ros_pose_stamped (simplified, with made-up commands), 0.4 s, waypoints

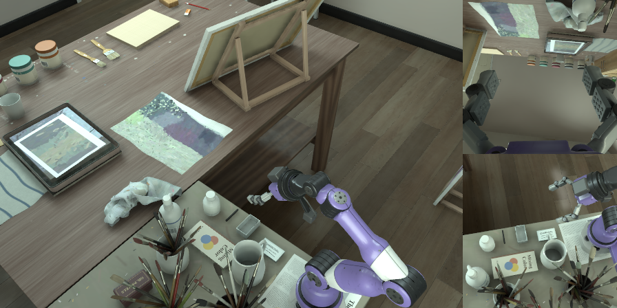R 214 -28 328, 73 -9 -67, 0 99 -14, 82. Camera -193 513 1142, 47 -51 -72, -75 -66 -3
pose: {position: {x: 0.2142, y: -0.0275, z: 0.3279}, orientation: {x: -0.027, y: 0.914, z: -0.063, w: 0.400}}
gripper: {position: 0.0818}

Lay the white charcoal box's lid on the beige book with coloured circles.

pose: {position: {x: 0.2166, y: -0.0297, z: 0.3109}, orientation: {x: 0.005, y: 0.927, z: -0.051, w: 0.372}}
